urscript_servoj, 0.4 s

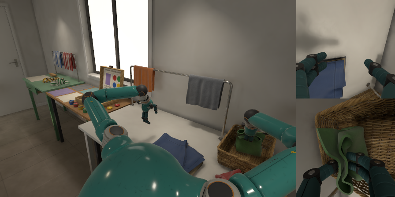R joints 129 64 -96 85 77 -58 -124, 729 -205 145, 61 -1 -79, -79 0 -61, 4, tips 0 -12 145, 12 9 144, -12 9 144. L joints 114 108 -66 125 95 -79 -133, 483 343 182, 42 1 -91, 91 0 42, 79, tips 0 49 145, 12 -48 146, -12 -48 146. Torso joints 361. Base. Camera -268 -280 695, 70 61 -36, 66 -75 0
servoj([2.2578, 1.1191, -1.6748, 1.4760, 1.3509, -1.0175, -2.1595]) # right
rq_move(247) # right
set_thumb([0.000, -0.012, 0.145]) # right
set_index([0.012, 0.009, 0.144]) # right
set_middle([-0.012, 0.009, 0.144]) # right
servoj([1.9851, 1.8831, -1.1483, 2.1862, 1.6518, -1.3764, -2.3143]) # left
rq_move(94) # left
set_thumb([0.000, 0.049, 0.145]) # left
set_index([0.012, -0.048, 0.146]) # left
set_middle([-0.012, -0.048, 0.146]) # left
set_torso([0.361])
set_base([0.000, 0.000, 0.0000])

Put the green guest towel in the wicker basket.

servoj([2.2437, 1.1569, -1.7058, 1.5882, 1.3477, -1.0260, -2.0936]) # right
rq_move(255) # right
set_thumb([0.000, 0.016, 0.127]) # right
set_index([0.012, -0.012, 0.134]) # right
set_middle([-0.012, -0.012, 0.134]) # right
servoj([1.9869, 1.8830, -1.1467, 2.1857, 1.6529, -1.3789, -2.3145]) # left
rq_move(92) # left
set_thumb([0.000, 0.050, 0.145]) # left
set_torso([0.360])
